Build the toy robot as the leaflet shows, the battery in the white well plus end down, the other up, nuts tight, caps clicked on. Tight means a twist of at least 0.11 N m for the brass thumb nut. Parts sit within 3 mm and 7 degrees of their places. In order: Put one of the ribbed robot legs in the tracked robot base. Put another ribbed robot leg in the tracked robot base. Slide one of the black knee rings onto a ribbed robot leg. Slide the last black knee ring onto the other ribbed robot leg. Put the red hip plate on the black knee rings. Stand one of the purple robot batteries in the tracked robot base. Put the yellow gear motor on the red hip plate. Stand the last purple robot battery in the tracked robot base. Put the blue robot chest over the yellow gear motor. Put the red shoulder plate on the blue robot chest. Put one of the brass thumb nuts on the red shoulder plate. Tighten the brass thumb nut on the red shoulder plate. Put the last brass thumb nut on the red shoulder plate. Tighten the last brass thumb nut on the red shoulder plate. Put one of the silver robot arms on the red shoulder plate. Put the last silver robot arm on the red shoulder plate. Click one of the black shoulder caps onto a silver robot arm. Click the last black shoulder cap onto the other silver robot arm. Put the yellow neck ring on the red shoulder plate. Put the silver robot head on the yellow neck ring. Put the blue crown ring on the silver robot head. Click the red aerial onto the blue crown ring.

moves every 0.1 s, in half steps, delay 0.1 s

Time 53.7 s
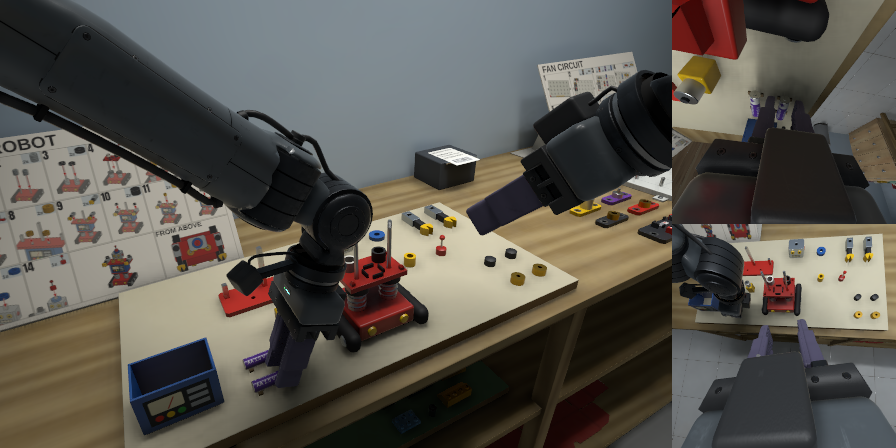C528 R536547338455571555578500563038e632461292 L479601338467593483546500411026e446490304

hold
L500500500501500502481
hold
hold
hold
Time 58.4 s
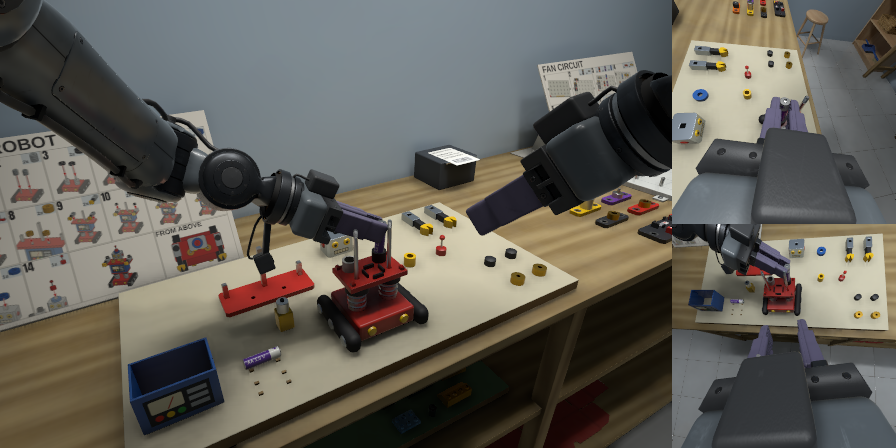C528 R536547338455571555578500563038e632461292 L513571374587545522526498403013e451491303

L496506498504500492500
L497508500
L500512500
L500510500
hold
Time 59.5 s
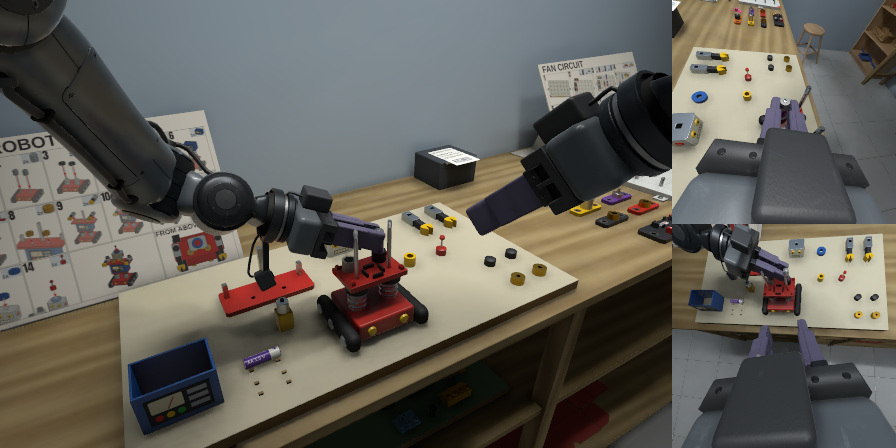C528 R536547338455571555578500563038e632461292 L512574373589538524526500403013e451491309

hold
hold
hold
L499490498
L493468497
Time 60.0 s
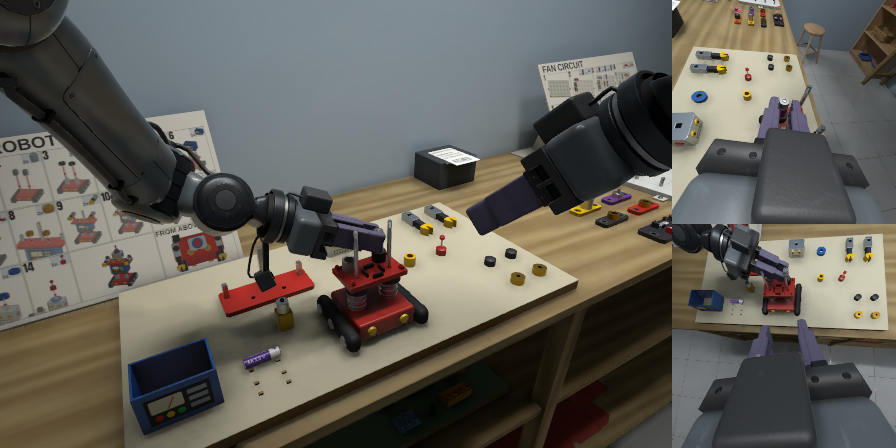C528 R536547338455571555578500563038e632461292 L512574373589539524526500403017e451491309

L481454494496500505500e494496443
L466458490491498519500
L456480487487494534500
L450514484484492546500
L448540483479490554500
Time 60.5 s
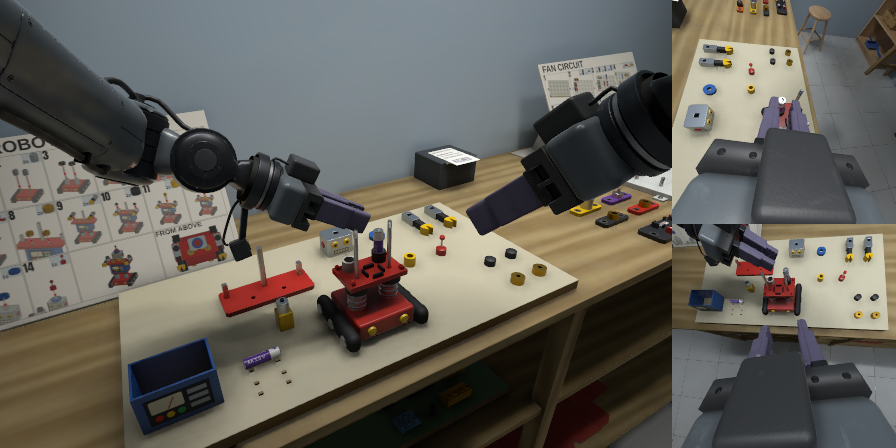C528 R536547338455571555578500563038e632461292 L505565371582553523528498404017e448489294

L447548484478490555500
L444548481476490556500
L442546480477490558500
L442544480477490558519
L443542482477490558500
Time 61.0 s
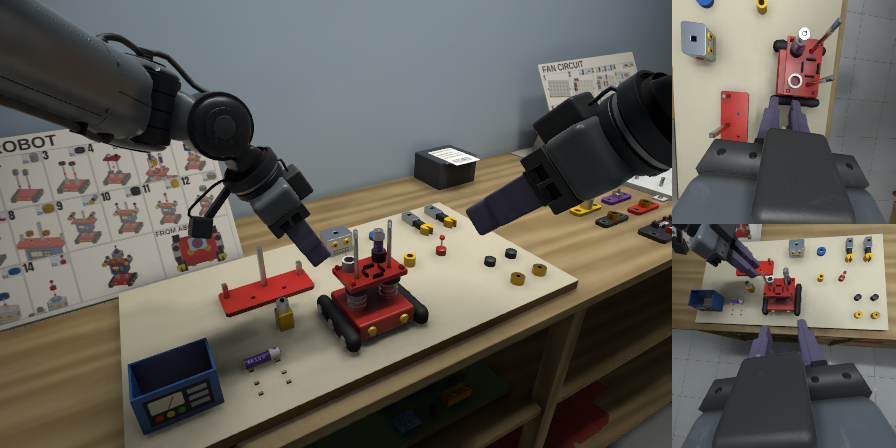C528 R536547338455571555578500563038e632461292 L489578367541590514538497408017e447487287

L450542484480492551500
L465546486485494538500
L479540491492498523500
L489522495497500510500
hold
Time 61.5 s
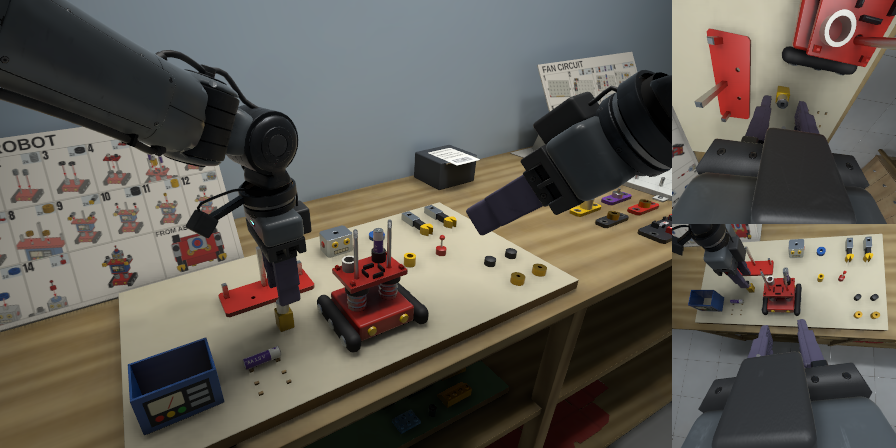C528 R536547338455571555578500563038e632461292 L478589363501600500545500411036e446488293

hold
hold
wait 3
L498522501
L498544501
L500540500501498502500
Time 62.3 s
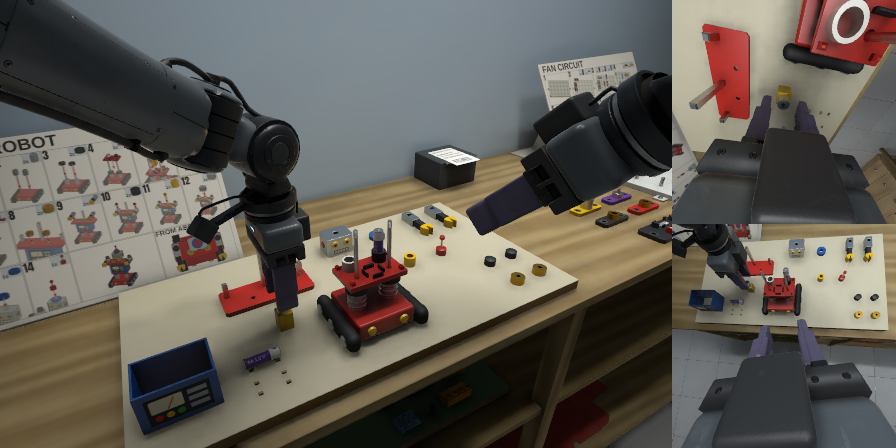C528 R536547338455571555578500563038e632461292 L477592362500600500545500411036e445489294

L500528500
L500516500500500500500
hold
hold
L499500498500500500476
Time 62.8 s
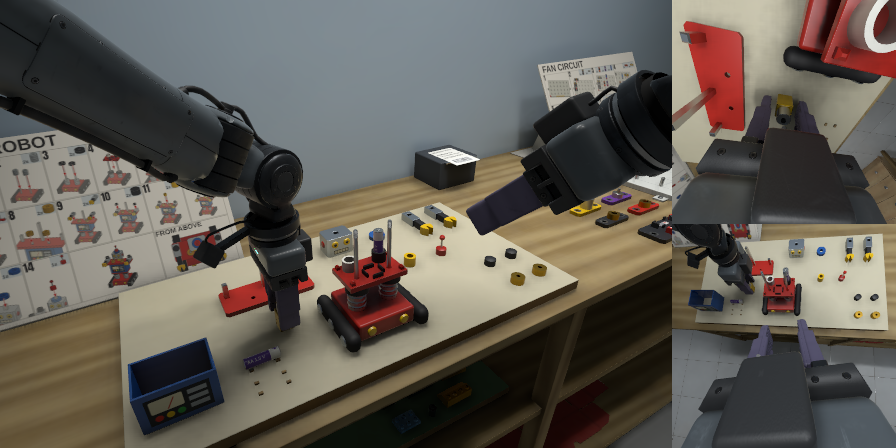C528 R536547338455571555578500563038e632461292 L477599363500600500546500411036e447489298

hold
hold
hold
hold
hold
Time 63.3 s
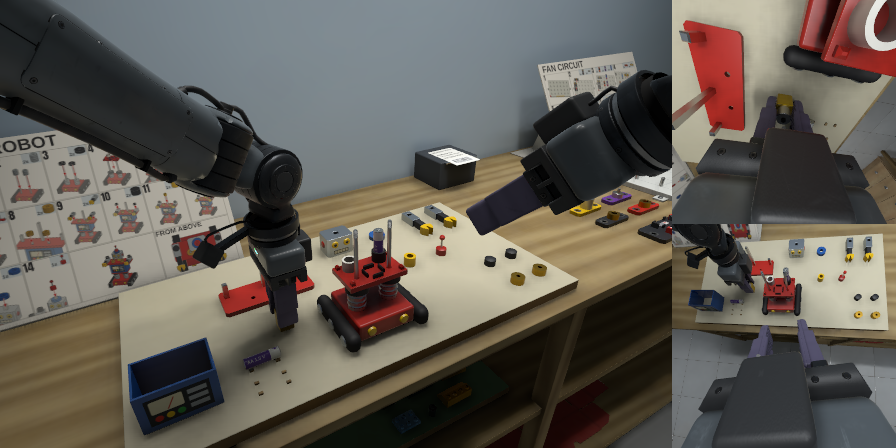C528 R536547338455571555578500563038e632461292 L477599362500600500546500411021e447489298

hold
hold
L503474500
L508448501
L520430500
L534418503
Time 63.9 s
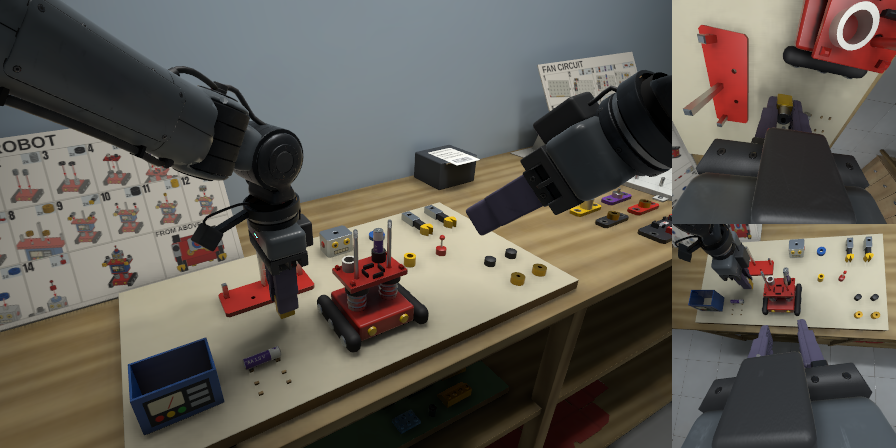C528 R536547338455571555578500563038e632461292 L478591363500600500546501411021e446489295

L540412504
L542412504
L543412506
L542412504
L544412503
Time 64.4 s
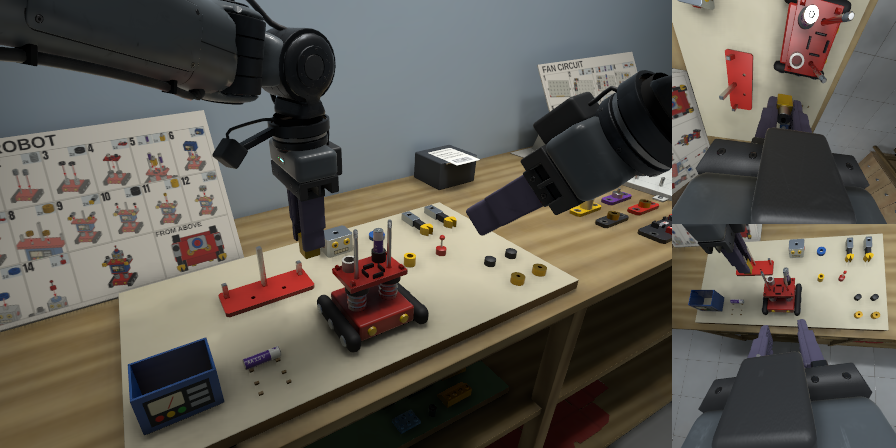C528 R536547338455571555578500563038e632461292 L489567364500600501546501411021e452489287

L545414505
L552426507
L559450507
L558508505
L549562507
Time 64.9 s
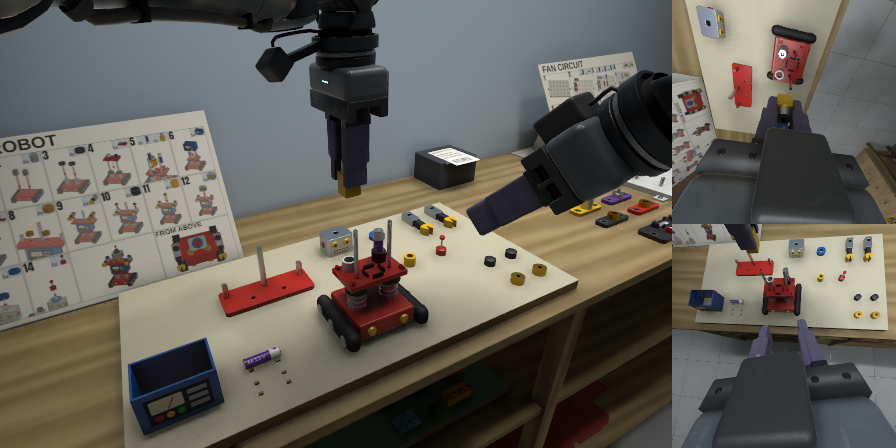C528 R536547338455571555578500563038e632461292 L504549365500600501546501411021e465490285

L528588505
L513594501
L502582499
L497562500
L499534498
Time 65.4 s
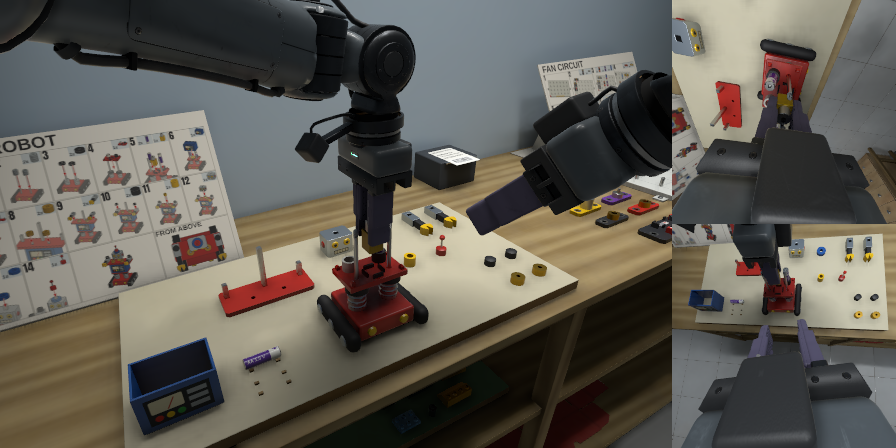C528 R536547338455571555578500563038e632461292 L509571366499600500546500411021e455492299

hold
hold
L498500501500502500500
hold
L500500500
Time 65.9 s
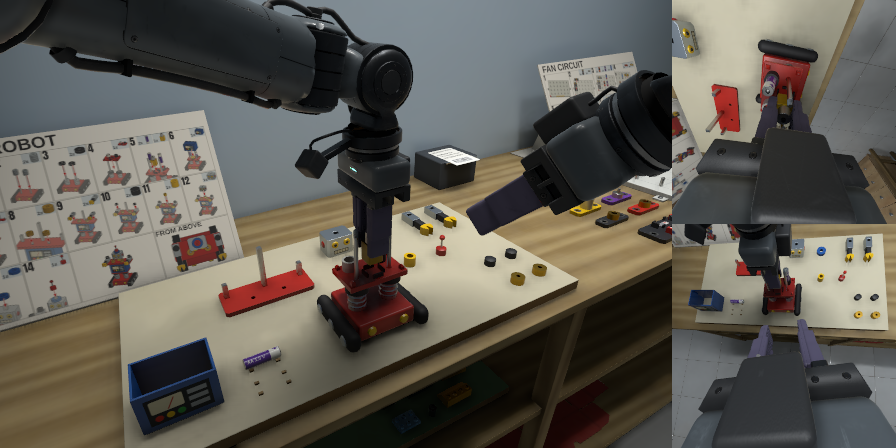C528 R536547338455571555578500563038e632461292 L509574366500600500545500411021e454491301

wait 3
L500502500
L502506499
L503510498
L502510499
L500510500
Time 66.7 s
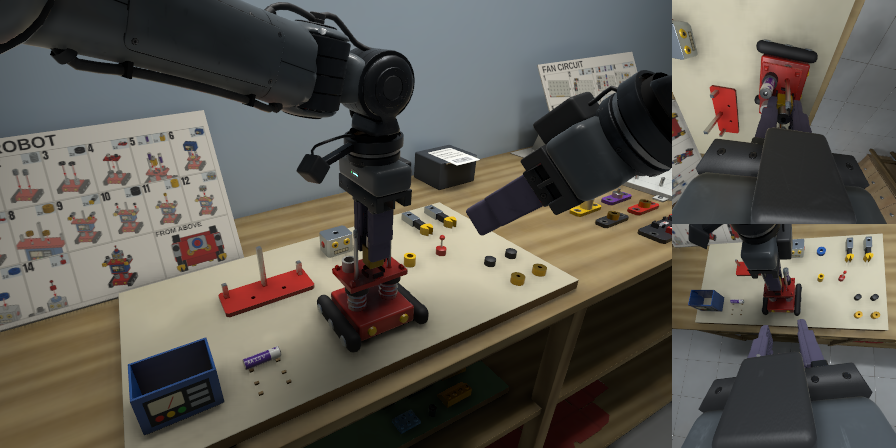C528 R536547338455571555578500563038e632461292 L509575365500600500545500411021e454491302

L500512500
L502512499
L502510499
L500508500
hold
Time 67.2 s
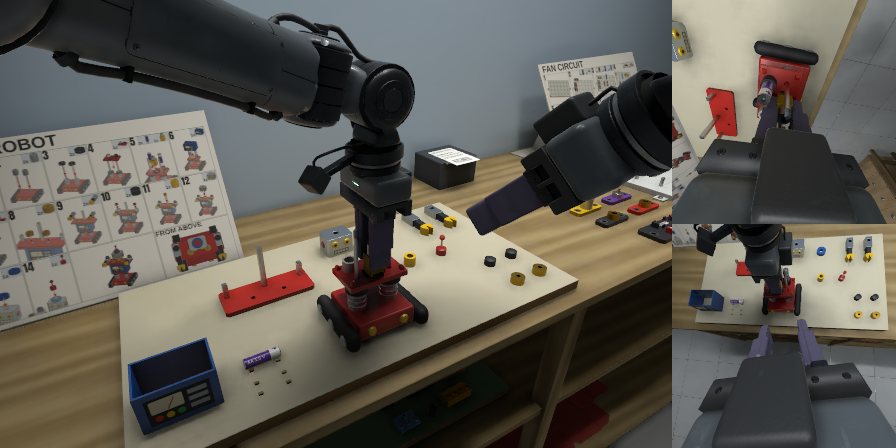C528 R536547338455571555578500563038e632461292 L510578365500600500545500411021e453491303

L500502500
hold
hold
L500502500500500500510
L500502500500500500506
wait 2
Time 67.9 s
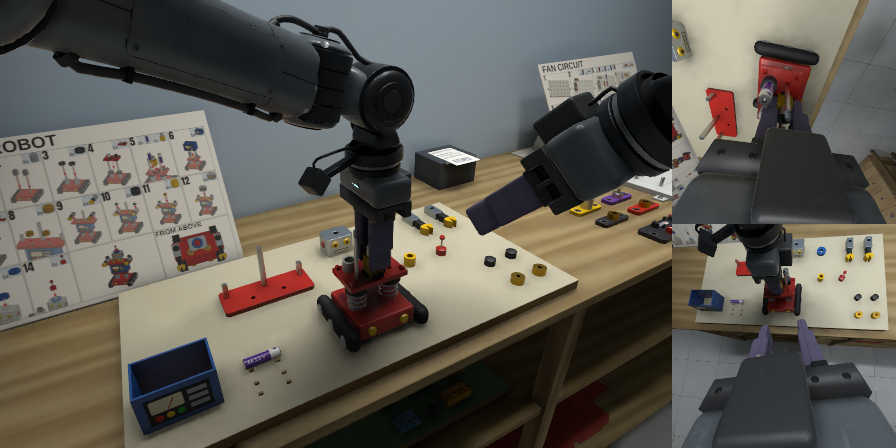C528 R536547338455571555578500563038e632461292 L510579365500600500545500411022e453491304

hold
hold
L500492500
L500468500
L495448496
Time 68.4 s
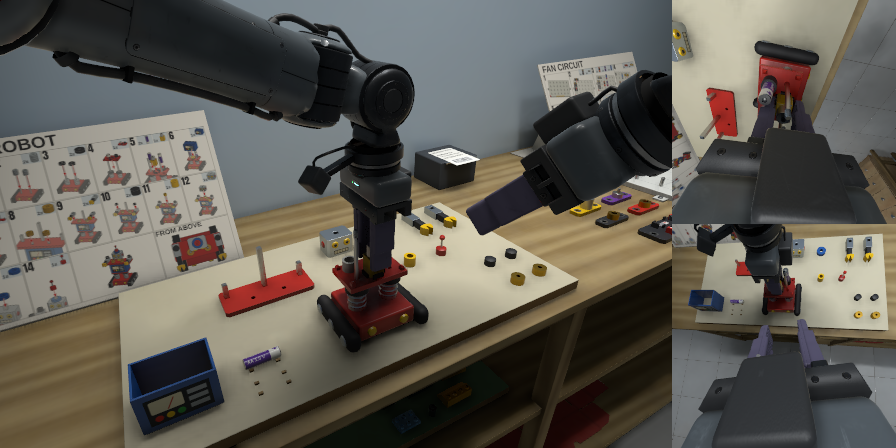C528 R536547338455571555578500563038e632461292 L510577365500600500545500411027e453491304

L480446490502500496500
L462462481503500493500
L442504467503500490500e469482439
L431540461506500488500e446474448
L424552459506500488500
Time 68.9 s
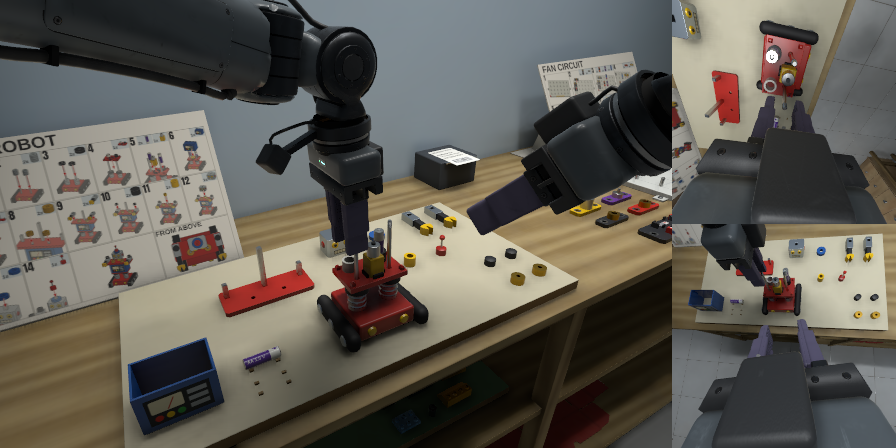C528 R536547338455571555578500563038e632461292 L500570360506600503545500411027e450489290

L423552461506500488500
L428552461506500488500
L427552459508498487500
L425552460508498487500
L430552464506500488500
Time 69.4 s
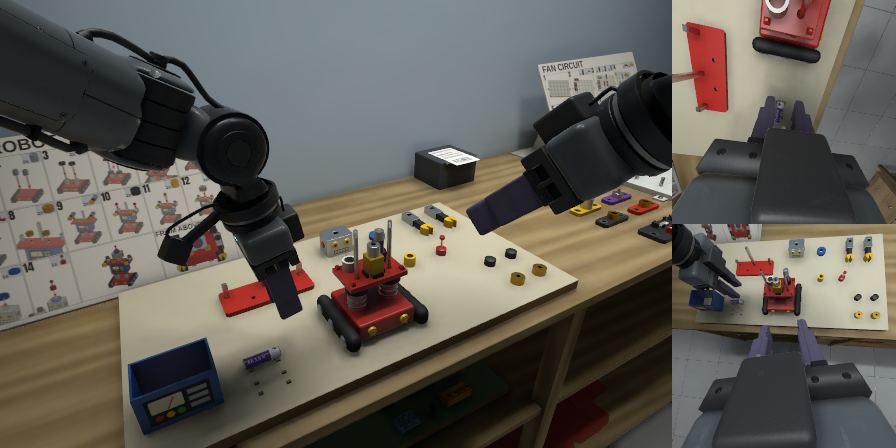C528 R536547338455571555578500563038e632461292 L479585349518598509546500411027e435481281

L453550475504500492500
L475544486502500496500
L492524496
L497506500
hold
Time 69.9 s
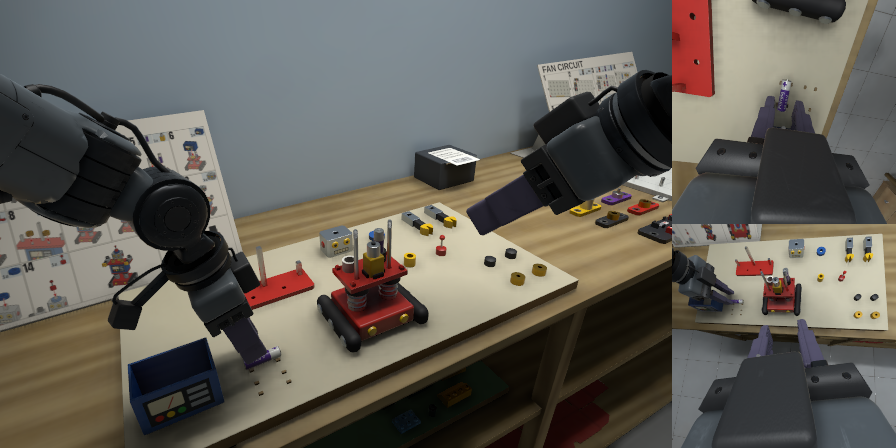C528 R536547338455571555578500563038e632461292 L469596344523597512546500411027e431479281

hold
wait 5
L500516500
L500532500500502500500
L501530502
L500520500
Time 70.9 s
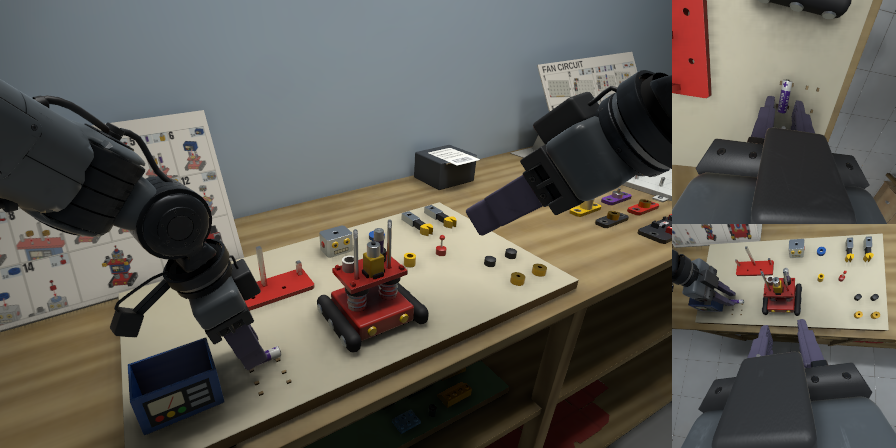C528 R536547338455571555578500563038e632461292 L469599344523597512545500411027e433480282

L499510498
hold
hold
L500500500500500500480
hold
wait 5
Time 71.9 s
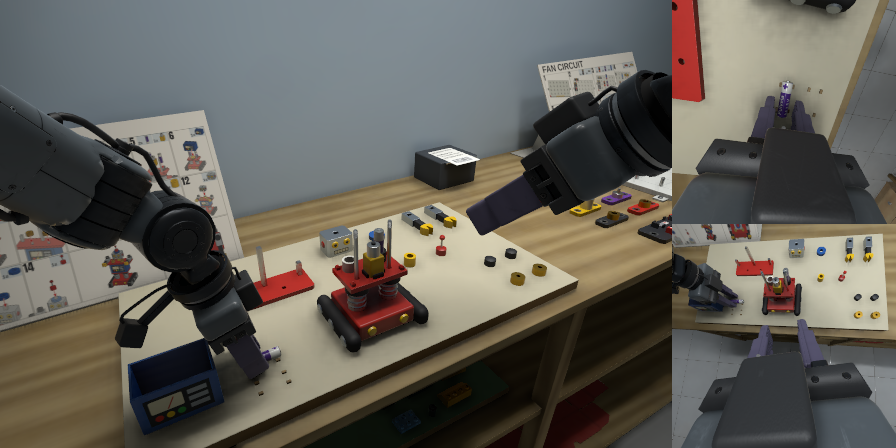C528 R536547338455571555578500563038e632461292 L469602344523597512545500411027e434481284

hold
hold
hold
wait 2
L502476503504506502500
L506452508512516506500
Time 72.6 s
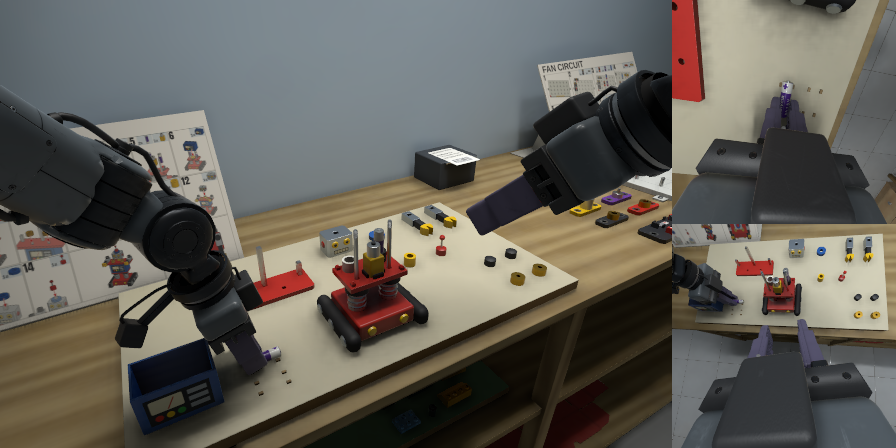C528 R536547338455571555578500563038e632461292 L469601344523597512544501410013e434481284

L509456513523532515500
L517472520532544521500
L522478524538550522500
L519476523538550522500
L519476523536550523500
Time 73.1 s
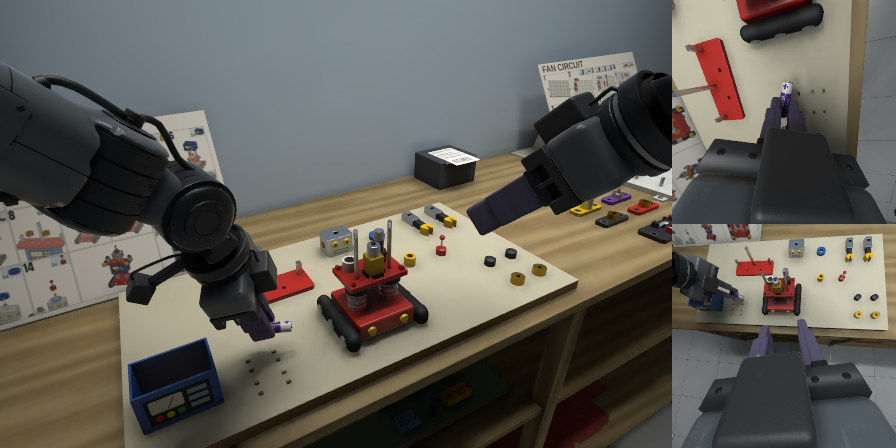C528 R536547338455571555578500563038e632461292 L474591349515594531506530405013e428477280

L522476524538550522500
L523476523538550522500
L522476521539550524500
L523474523539550524500
L524474520536550523500
